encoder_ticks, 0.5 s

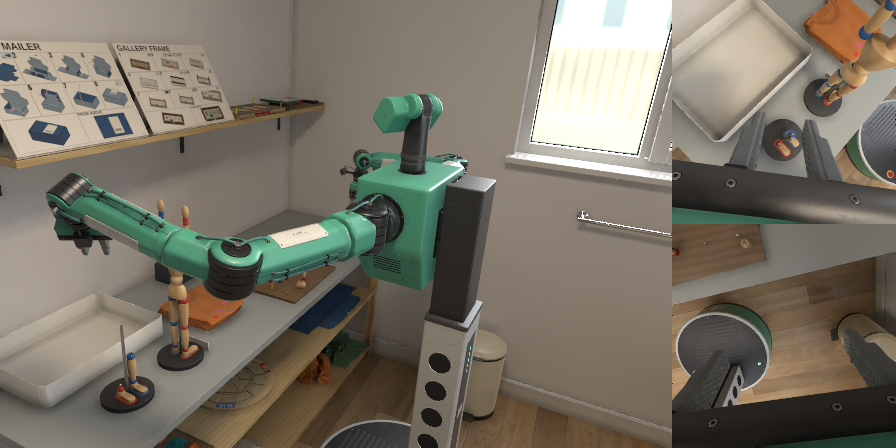R joints 21 86 -19 123 -92 94 -146, 420 -457 280, 0 0 -100, 0 -100 0, 110. L joints 93 78 -77 70 115 -87 -58, 598 620 428, 36 -45 -82, -79 -62 0, 36. Torso joints 701. Base. Camera -406 1335 927, 43 -83 -34, -88 -48 6
2288,3023,1833,3446,1000,3118,390,110,3109,2936,1177,2839,3355,1058,1393,36,701,0,0,2048

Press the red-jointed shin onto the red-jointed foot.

2286,3023,1832,3446,999,3116,390,110,3208,2937,1194,3066,3237,1082,1819,36,702,0,0,2048
